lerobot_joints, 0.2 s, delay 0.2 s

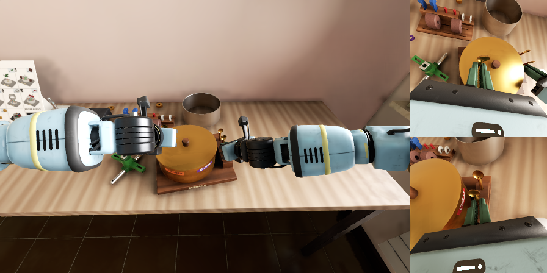R joints 107 30 -115 99 -156 39 -96, 612 -74 78, 70 35 -63, 44 -90 0, 6. L joints 106 38 -94 117 39 -76 83, 559 126 171, 70 -5 -71, -7 -100 0, 6. Torso joints 455. Base. Head 0 44. Camera 166 0 555, 72 0 -69, 0 -100 0
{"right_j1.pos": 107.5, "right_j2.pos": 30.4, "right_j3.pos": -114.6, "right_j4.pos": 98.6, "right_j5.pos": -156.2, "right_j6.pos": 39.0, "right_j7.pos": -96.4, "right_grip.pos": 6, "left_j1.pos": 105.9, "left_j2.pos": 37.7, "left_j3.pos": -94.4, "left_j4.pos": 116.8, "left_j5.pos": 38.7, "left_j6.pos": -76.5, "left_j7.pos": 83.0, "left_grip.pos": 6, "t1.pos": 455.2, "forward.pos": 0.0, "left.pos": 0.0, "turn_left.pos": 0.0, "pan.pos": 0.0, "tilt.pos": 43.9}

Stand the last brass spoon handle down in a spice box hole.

{"right_j1.pos": 106.2, "right_j2.pos": 30.2, "right_j3.pos": -114.4, "right_j4.pos": 97.9, "right_j5.pos": -157.5, "right_j6.pos": 38.8, "right_j7.pos": -95.9, "right_grip.pos": 0, "left_j1.pos": 105.9, "left_j2.pos": 37.7, "left_j3.pos": -94.4, "left_j4.pos": 116.8, "left_j5.pos": 38.7, "left_j6.pos": -76.4, "left_j7.pos": 83.0, "left_grip.pos": 0, "t1.pos": 455.3, "forward.pos": -0.1, "left.pos": -0.1, "turn_left.pos": 0.0, "pan.pos": 0.0, "tilt.pos": 43.9}
